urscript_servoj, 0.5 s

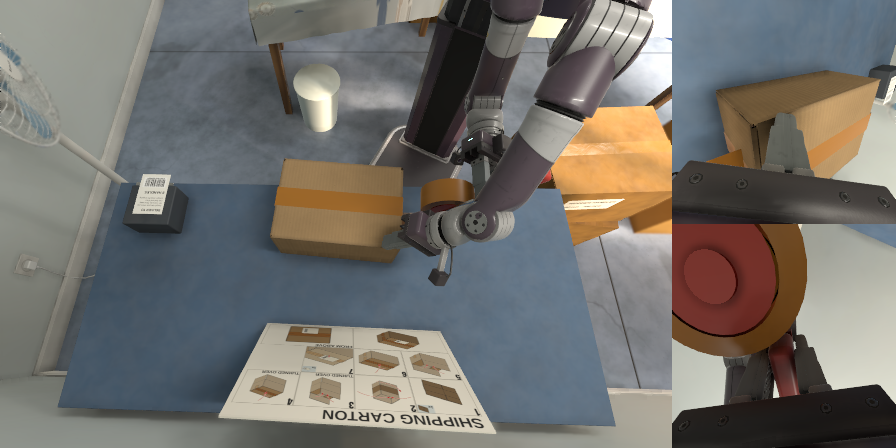R joints -52 70 35 63 29 -79 -37, 500 206 258, 91 41 0, -35 79 -51, 26. L joints 2 94 -7 49 55 44 150, 642 79 153, 23 -56 -79, 15 -79 60, 0. Torso joints 913. Base. Camera 869 91 825, -29 -19 -94, -50 87 -2
servoj([-0.9088, 1.2251, 0.6097, 1.0936, 0.4999, -1.3846, -0.6378]) # right
rq_move(183) # right
servoj([0.0283, 1.6354, -0.1242, 0.8627, 0.9585, 0.7710, 2.6230]) # left
rq_move(255) # left
set_torso([0.913])
set_base([0.000, 0.000, 0.0000])

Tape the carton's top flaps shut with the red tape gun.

servoj([-0.9321, 1.2126, 0.6128, 1.0773, 0.5269, -1.3688, -0.4609]) # right
rq_move(254) # right
servoj([0.0249, 1.6528, -0.1263, 0.8454, 0.9487, 0.7594, 2.6265]) # left
set_base([0.000, 0.000, 0.0001])
